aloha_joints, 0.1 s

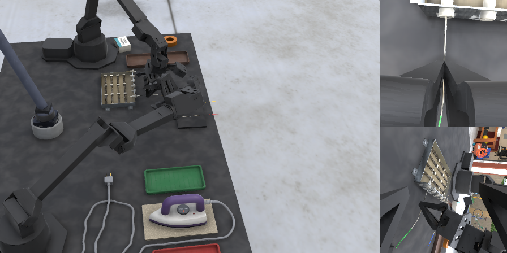R joints 43 63 28 67 99 -8, 346 45 124, -74 55 -39, -34 19 92, 66. L joints 43 21 100 10 67 49, 323 177 32, -21 -3 -98, -18 98 0, 0. Camera 511 -1285 1122, -2 76 -64, 100 4 2
[0.753, 0.363, 1.754, 0.183, 1.161, 0.850, 0.00, 0.745, 1.103, 0.491, 1.163, 1.733, -0.145, 1.00]

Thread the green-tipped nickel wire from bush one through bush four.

[0.704, 0.405, 1.677, 0.175, 1.203, 0.809, 0.00, 0.745, 1.103, 0.491, 1.163, 1.733, -0.145, 1.00]
